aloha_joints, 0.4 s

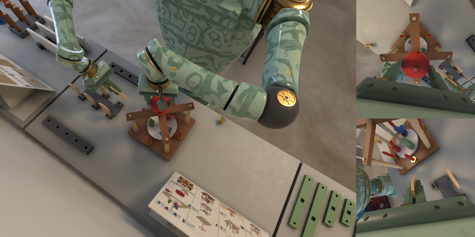R joints 69 55 -83 103 126 -75 -9, 407 -171 143, -19 55 -82, 89 -26 -38, 4. L joints 96 21 -90 110 125 -110 153, 399 43 258, 0 1 -100, 49 -87 -1, 67. Torso joints 349. Base. Camera 642 237 832, -36 -18 -92, -54 84 5
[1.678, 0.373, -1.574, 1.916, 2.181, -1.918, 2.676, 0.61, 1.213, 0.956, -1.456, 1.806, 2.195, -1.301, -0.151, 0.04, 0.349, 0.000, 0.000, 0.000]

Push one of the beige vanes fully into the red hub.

[1.675, 0.373, -1.575, 1.917, 2.178, -1.917, 2.676, 0.52, 0.982, 1.016, -1.309, 1.747, 2.575, -1.103, -0.355, 0.00, 0.349, 0.000, 0.000, 0.000]
